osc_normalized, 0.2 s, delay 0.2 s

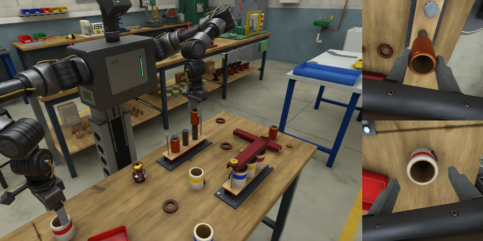R 367 -517 107, -1 0 -100, -100 -8 1, 81. L 406 144 200, 0 0 -100, -100 9 0, 42. Base. Camera 980 -609 695, -57 65 -49, 76 65 -3

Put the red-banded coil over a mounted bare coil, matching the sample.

[0.005, 0.005, -0.090, 0.000, 0.000, 0.000, -0.47, 0.001, -0.001, -0.017, 0.000, 0.000, 0.000, 0.49, 0.000, 0.000, 0.000]
